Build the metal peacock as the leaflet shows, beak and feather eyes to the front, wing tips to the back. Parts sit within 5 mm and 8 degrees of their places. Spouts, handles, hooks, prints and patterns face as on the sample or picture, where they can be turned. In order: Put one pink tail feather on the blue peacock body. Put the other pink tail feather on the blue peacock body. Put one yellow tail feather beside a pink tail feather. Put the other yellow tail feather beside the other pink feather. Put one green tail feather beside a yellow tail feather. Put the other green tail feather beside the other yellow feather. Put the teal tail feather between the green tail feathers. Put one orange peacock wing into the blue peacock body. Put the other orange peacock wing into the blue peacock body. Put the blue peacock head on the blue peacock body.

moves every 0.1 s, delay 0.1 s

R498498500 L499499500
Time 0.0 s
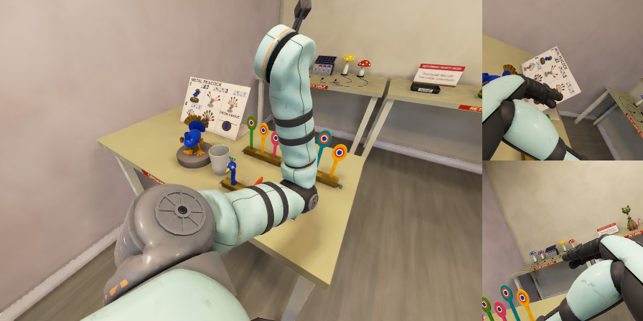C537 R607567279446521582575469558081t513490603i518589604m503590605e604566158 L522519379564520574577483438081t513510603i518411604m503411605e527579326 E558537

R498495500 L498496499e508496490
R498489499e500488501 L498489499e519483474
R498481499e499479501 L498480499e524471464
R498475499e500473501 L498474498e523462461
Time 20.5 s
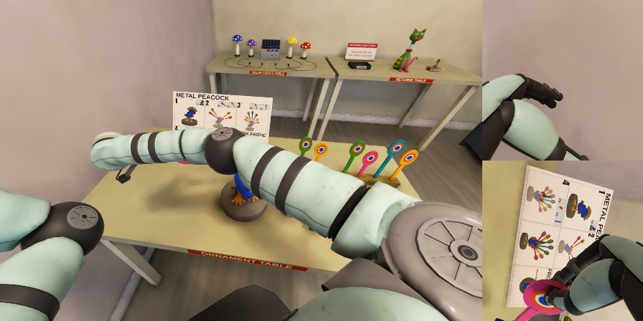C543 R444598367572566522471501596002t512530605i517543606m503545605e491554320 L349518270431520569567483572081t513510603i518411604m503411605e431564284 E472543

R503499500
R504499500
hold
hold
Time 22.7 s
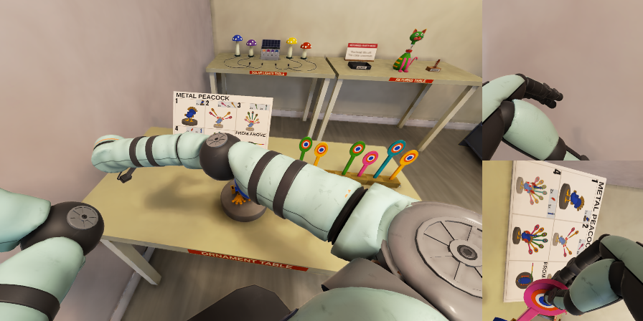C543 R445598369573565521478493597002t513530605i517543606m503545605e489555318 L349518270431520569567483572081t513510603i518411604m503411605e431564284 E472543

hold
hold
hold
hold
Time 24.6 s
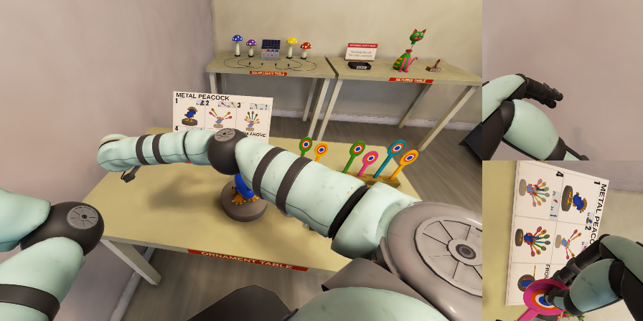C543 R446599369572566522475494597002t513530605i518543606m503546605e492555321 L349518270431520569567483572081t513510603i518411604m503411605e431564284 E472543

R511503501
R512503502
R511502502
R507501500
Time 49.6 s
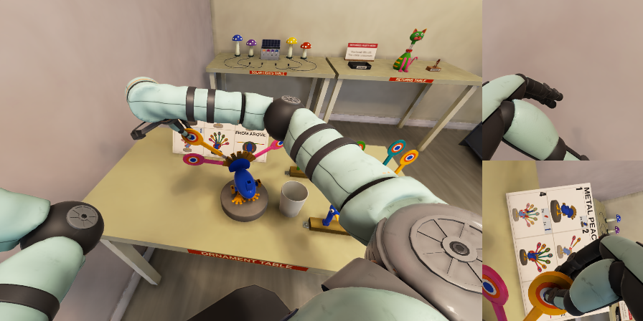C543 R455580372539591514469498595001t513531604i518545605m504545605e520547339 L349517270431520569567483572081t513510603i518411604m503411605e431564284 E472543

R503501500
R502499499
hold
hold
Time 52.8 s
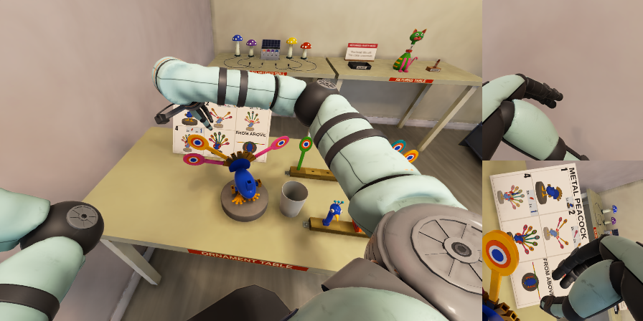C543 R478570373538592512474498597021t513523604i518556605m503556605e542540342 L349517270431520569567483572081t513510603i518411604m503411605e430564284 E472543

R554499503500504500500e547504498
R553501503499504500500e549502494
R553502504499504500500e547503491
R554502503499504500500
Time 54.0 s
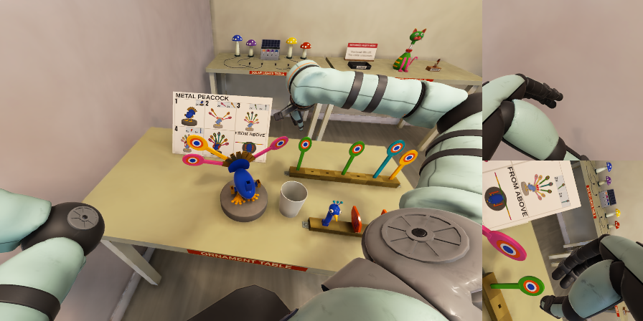C543 R545576379537593505488499599021t513523604i518556605m503556605e596537321 L349518270431520569567483572081t513510603i518411604m503411605e430564284 E472543

R552504503500504500500
R552504503500504500500
R551505503500503500500
R551505503500503501500
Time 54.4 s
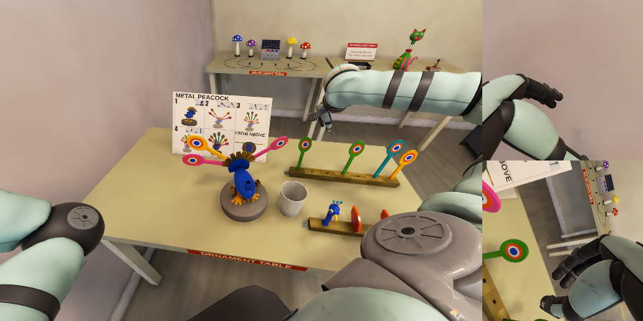C543 R568578381537593503494499600021t513523604i518556605m503556605e605527306 L349518270431519569567483572081t513510603i518411604m503411605e430565285 E472543

R551505503500503501500
R551505503500503500500
R552506504501504500500
R552506504501504501500
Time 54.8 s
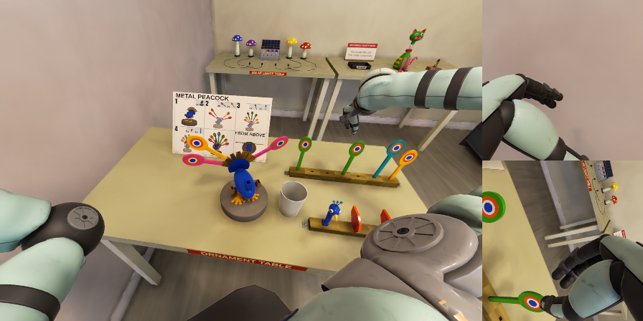C543 R591581384537593501498499600021t513523604i518556605m503556605e607518297 L349518270431520569567483572081t513510603i518411604m503411605e430565285 E472543

R551506503500503500500
R551507503500503500500
R551508503500503500500
R551508503500503500500
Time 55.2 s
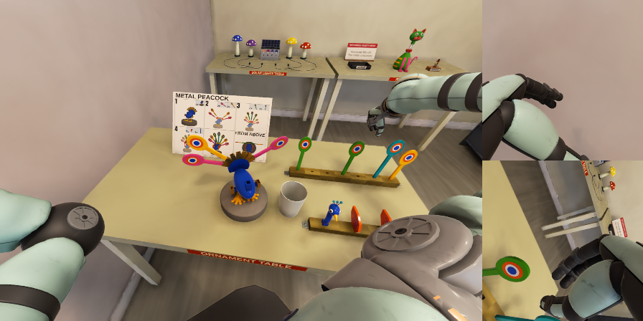C543 R614585386536593499503500600021t513523604i518556605m503556605e607516294 L349518270431520569567483572081t513510603i518411604m503411605e430565285 E472543

R551509503500504500500
R550510503500504500500
R550511503501503500500
R549513503501503500500
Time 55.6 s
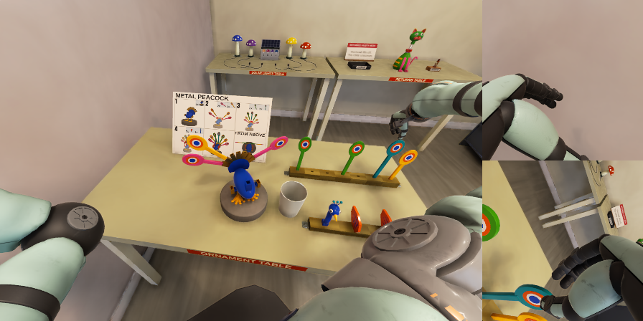C543 R637590387535594497508500600021t513523604i518556605m503556605e608521297 L349518270431520569567483572081t513510603i518411604m503411605e430565285 E472543

R548516503500503500500
R545522503500503500500
R539527503500503500500
R524531501500503500500
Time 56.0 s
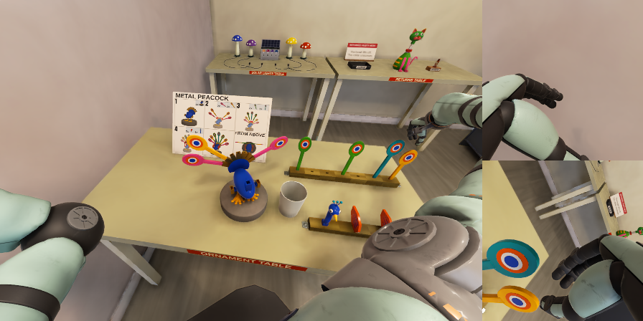C543 R658599389534594496513500599021t513523604i518556605m503556605e608534305 L348518270431520569567483572081t513510603i518411604m503411605e430565285 E472543

R509532499
R501526499
R498519498
R498510498
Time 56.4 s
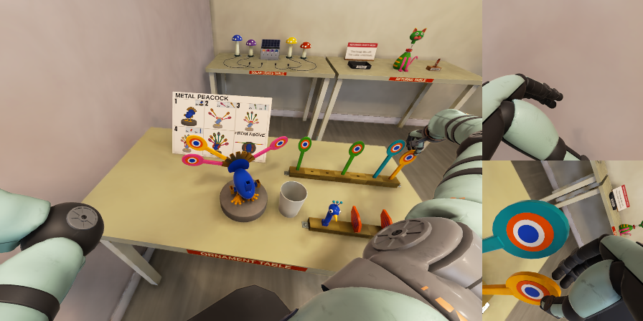C543 R663613390534594495515500599021t513523604i518556605m503556605e605550311 L348518270431520569567483572081t513510603i518411604m503411605e429564284 E472543

R498502498
hold
hold
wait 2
R498497498
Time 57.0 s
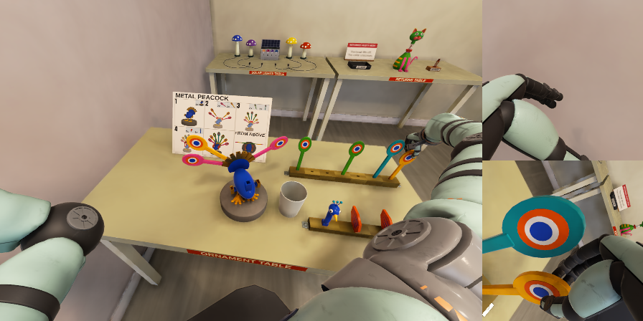C543 R663614390534594495515500599021t513523604i518556605m503556605e605551312 L348518270431520569567483572081t513510603i518411604m503411605e429565284 E472543

hold
R498497497
hold
hold
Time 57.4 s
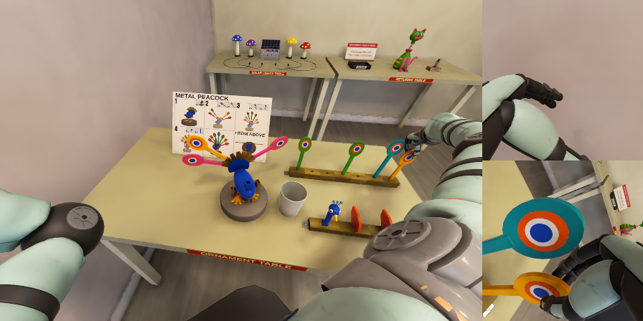C543 R662613390534594495515500599021t513523604i518556605m503556605e605550311 L348518270431520569567483572081t513510603i518411604m503411605e429565284 E472543

hold
Rt500505500i500496500m500495500
hold
Ri500495500m500495500
Rt500504500i500495500m500495500
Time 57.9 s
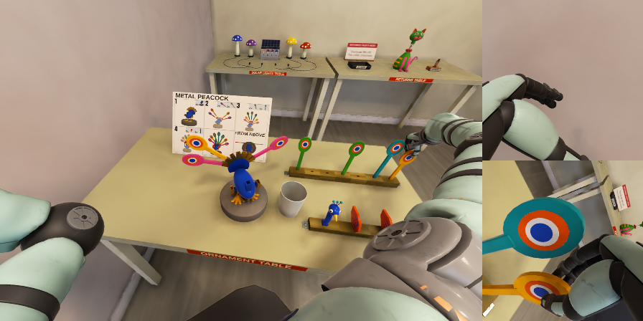C543 R662614390534594495515500599014t513526604i518554605m503553605e606550311 L348518270431520569567483572081t513510603i518411604m503411605e429565284 E472543

Rt500504500i500495500m500495500
Ri500495500m500495500
Rt499504500i500495500m500494500
Rt499499500i500495500m500496500
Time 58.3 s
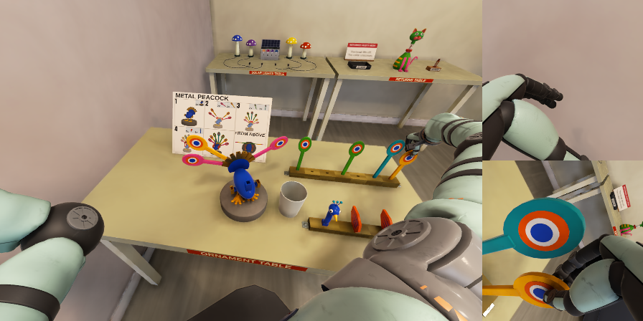C543 R662614390534594495515500599004t513530605i518548606m503547606e606550311 L348518270431520569567483572081t513510603i518411604m503411605e429565284 E472543

Rt500502499i500498499m500499499
Rt501508497i500497498m500498498
Rt502514495i499495497m500497497
Rt501514495i499493497m501496498
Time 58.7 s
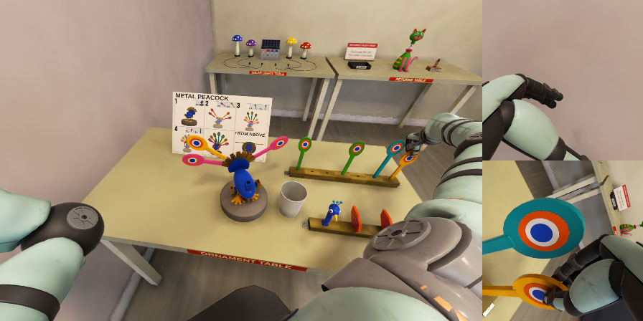C543 R662614390534594495515500599003t513530604i518546605m503545605e606550311 L348518270431520569567483572081t513510603i518411604m503411605e430565284 E472543

R499494498
R499486498t501512496
R498478497m500495498
R496473493500500501500
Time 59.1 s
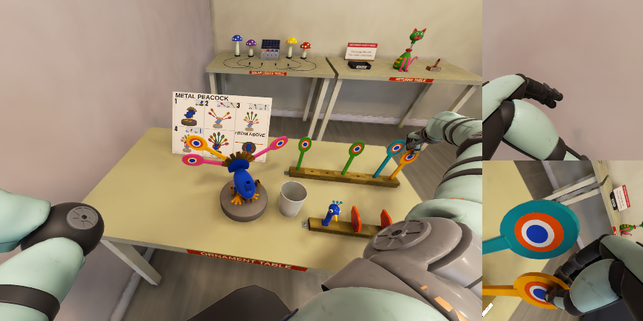C543 R662610390534594495515500599001t513532604i517546605m504546605e606546310 L348518270431520569567483572081t513510603i518411604m503411605e429565284 E472543

R489474485500498503500
R479476474500496506500
R467478471500495509500
R458480476499495510500
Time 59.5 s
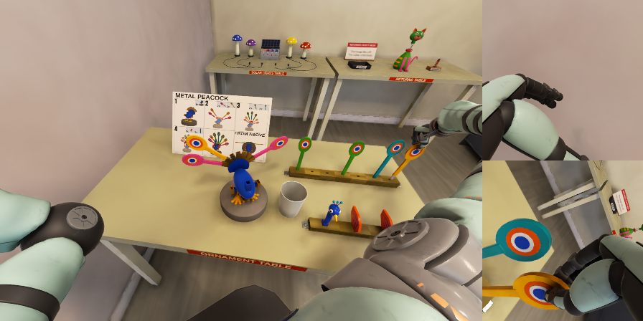C543 R656600382529596496511501599001t513532604i517546605m503545605e608527300 L348518270430520569567483572081t513510603i518411604m503411605e429565284 E472543

R453481484498495510500
R450483491498495510500e497479484
R449485496499495510500
R450486499499495510500
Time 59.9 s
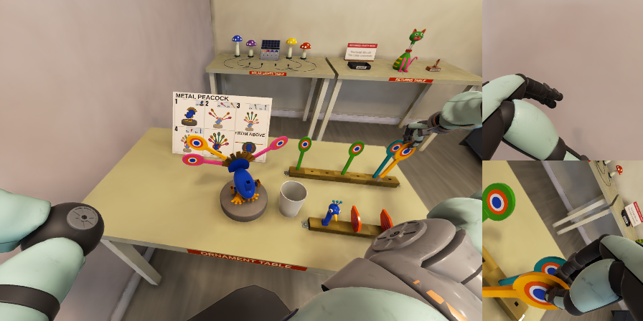C543 R635593377516599496503503600001t513532604i517546605m503545605e607515293 L348518270430520569567483572081t513510603i518411604m503411605e430564285 E472543

R450485501499495509500
R449486502499495509500
R449487504499495509500
R449487505499495509500
